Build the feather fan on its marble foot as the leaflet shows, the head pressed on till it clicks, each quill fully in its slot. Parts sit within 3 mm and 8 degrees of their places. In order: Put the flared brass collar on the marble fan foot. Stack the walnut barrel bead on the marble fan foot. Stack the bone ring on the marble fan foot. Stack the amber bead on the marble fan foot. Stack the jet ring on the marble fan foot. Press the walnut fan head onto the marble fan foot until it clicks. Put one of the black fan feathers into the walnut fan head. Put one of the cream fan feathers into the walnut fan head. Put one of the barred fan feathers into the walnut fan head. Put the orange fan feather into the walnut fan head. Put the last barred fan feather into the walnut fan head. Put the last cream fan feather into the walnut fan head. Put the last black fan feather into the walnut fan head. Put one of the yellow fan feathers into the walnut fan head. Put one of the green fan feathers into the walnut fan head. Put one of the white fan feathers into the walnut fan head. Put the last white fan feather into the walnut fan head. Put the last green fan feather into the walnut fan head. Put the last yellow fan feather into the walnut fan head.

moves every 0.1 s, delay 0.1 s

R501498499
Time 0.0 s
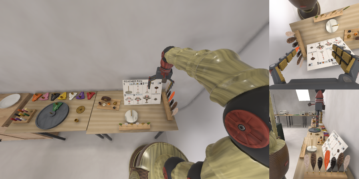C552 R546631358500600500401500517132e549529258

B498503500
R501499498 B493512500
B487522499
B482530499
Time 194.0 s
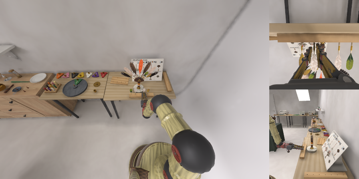C552 R528718405498518598400505497016e536605307

R500498499500500500484
hold
hold
hold
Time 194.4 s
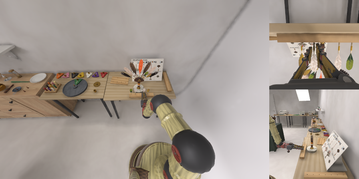C552 R528718405498518598400505497010e535605307

hold
hold
hold
hold
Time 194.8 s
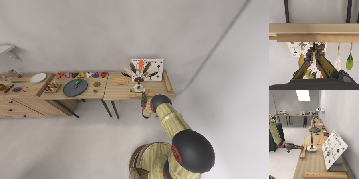C552 R528718405498518598400505497005e536605307

hold
hold
R501491498
R501484498
R501477499
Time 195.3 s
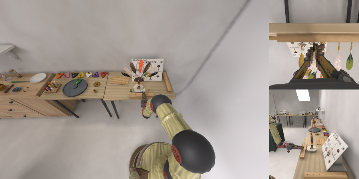C552 R528716405498518598400505497005e536602306

R500475500
R497468503501500501500
R494462507500500503500
R493454513500500504500
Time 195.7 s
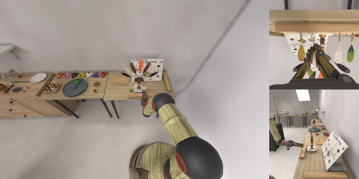C552 R527705406497517598400504497005e536593302

R493450517500499504500
R493449518500499504500
R494448520500500504500
R494448522500500504500
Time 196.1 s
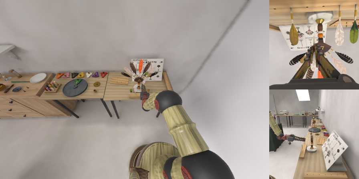C552 R524685413496518598400498496005e537579296

R493451522500499504500
R494456524500499504500
R495463525500500504500
R496476523500500504500
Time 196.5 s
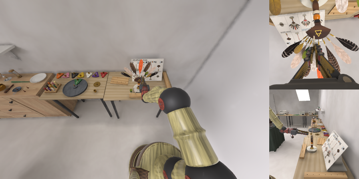C552 R521666424494517598400492495005e538570293

R497489518
R498500510
R499505503501500501500
R500504498
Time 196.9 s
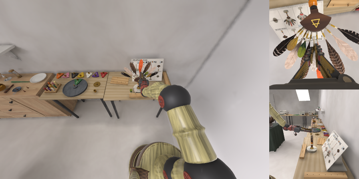C552 R519663431494518598401489495005e538572295

hold
R501498498
hold
hold
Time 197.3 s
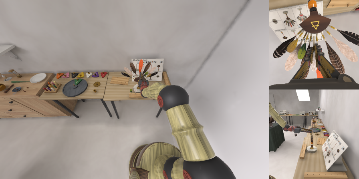C552 R519664430493517598401489495005e538572296

hold
hold
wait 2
R501500499498500501500
R501502500496499501500
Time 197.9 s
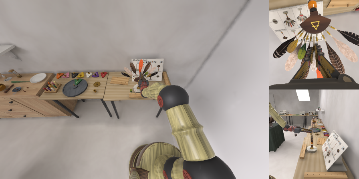C552 R519665430493518598401488495005e538572296

R501503500
R500504499
R499505498
R499504499
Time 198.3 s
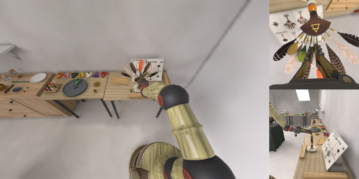C552 R519667431493520598401488495005e538573296

hold
hold
hold
R501498498
R501499498
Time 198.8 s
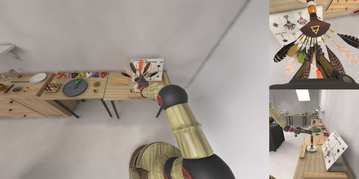C552 R519668431492520598401488495005e538573297

R500505498
R499510498
R499511498
R499508499
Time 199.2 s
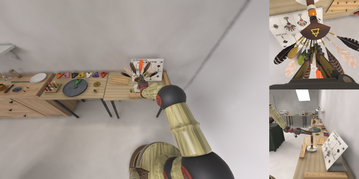C552 R518672431493520598401488495005e537576299

R500503498
R501499498500500500510
R501498498499500500505
hold
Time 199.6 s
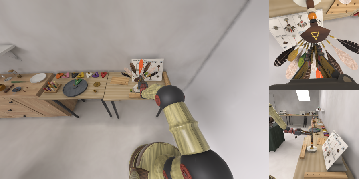C552 R518673430493521598401488495005e537576299

hold
hold
hold
hold
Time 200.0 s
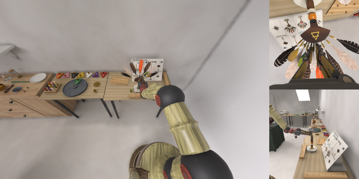C552 R518673430493521597401488495011e537576299

hold
R501498492501500500505
R502499484
R502504476
R501510472500500498500
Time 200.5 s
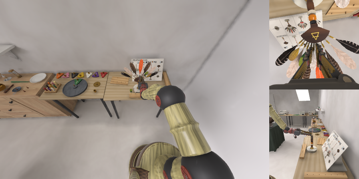C552 R518674426493520598401488495011e537575296

R500519466500500497500
R499525462501500496500
R498530459501500496500
R497532461501500496500
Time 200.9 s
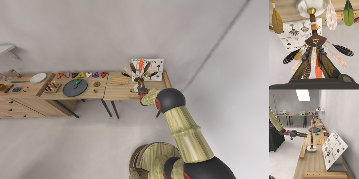C552 R518683412493521598400493495016e535578294

R494534466501500496500
R489536473501501496500
R483539481501501496500
R479541488502501496500
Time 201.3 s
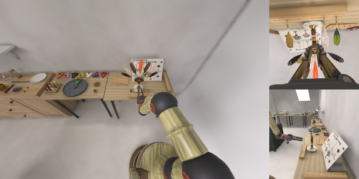C552 R514698400495520598400498496016e528588298

R479540493502500496500
R481536495501500497500
R486525497501500498500
R490516497
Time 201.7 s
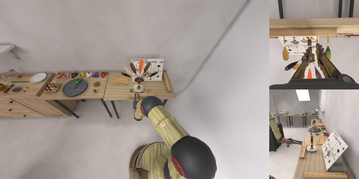C552 R505715397497518598400504496016e519603302

R496506498
R499501498500500500500
hold
hold
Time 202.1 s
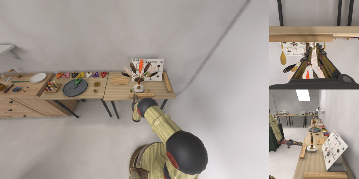C552 R503718397497517598400504497016e518605303

Re501501497
hold
hold
R501498499
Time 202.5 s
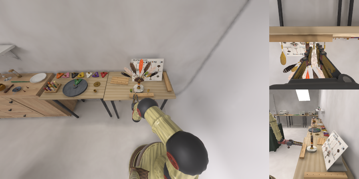C552 R503718397497517598400504497016e518605302

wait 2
R501498505
R501498510
R500498513500500499500
R500498512
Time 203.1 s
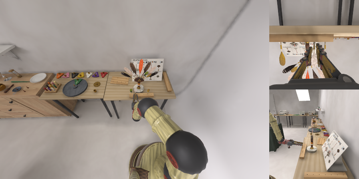C552 R504718400497517598400505497016e519606304

R500498510
R501498507
R501498503
hold
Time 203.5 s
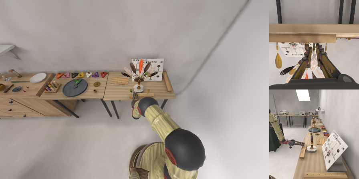C552 R503718404498517598400505497016e519607305

hold
R501498499500500500484
hold
hold
hold
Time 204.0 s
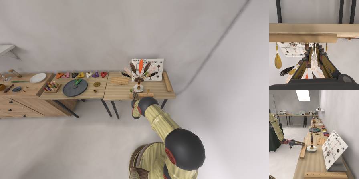C552 R503718404498517598400505497010e519607305

hold
hold
hold
hold
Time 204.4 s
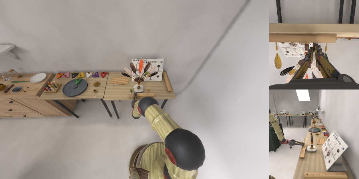C552 R503718404498517598400505497005e519607305

hold
hold
R500491499
R500483499
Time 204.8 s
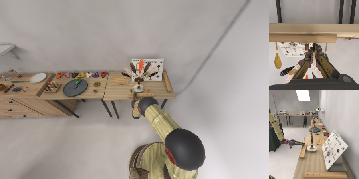C552 R503717404498517598400505497005e519606305

R500477499
R502475499
R505468501
R508461505500500498500
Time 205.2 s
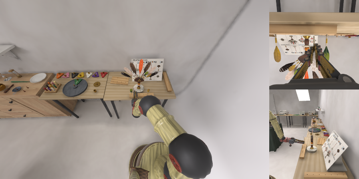C552 R504707404497518598400505496005e521597301

R509455510500500497500
R508451515501500497500
R506448520501500497500
R504449522500500496500
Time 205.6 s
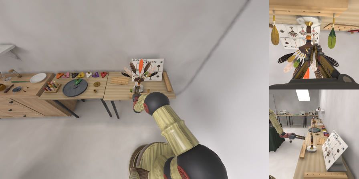C552 R507688411498517598401510496005e526583297

R502449523500500496500
R503451523500500496500
R504455526501500496500
R504462527501499496500
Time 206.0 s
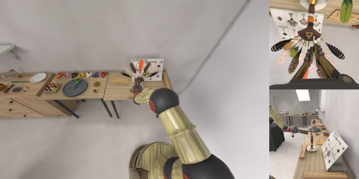C552 R508668422499517599401516496005e530572293

R504476524500499497500
R505489518500500498500
R504500510
R503505503501500499500
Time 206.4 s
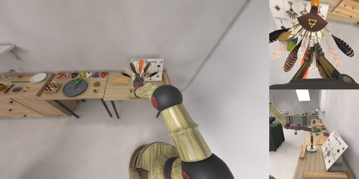C552 R509663430499517598402519495005e531571295

R503505499
hold
Re501504500
hold
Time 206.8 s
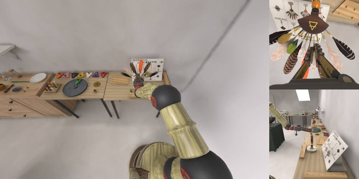C552 R510665430499517599402520495005e531573296

hold
hold
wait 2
R501500499499500501500
R501502499497500502500
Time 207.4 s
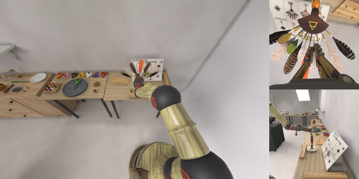C552 R510665430499517598402520495005e531573296

R502503499
R502504499
R502505499
R502504499
